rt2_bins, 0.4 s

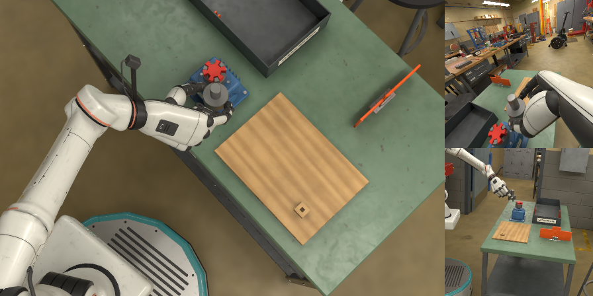R 609 29 212, 74 1 -67, 1 -100 -1, 32, tips 21 31 176, 21 103 178, 9 64 89, -15 61 79, -31 60 72. Camera 330 -216 1311, 18 14 -97, 61 -79 0

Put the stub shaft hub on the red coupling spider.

0 131 166 122 128 127 124 225 128 128 128 128 128 128 128 128 128 128 128 128 128 128 128
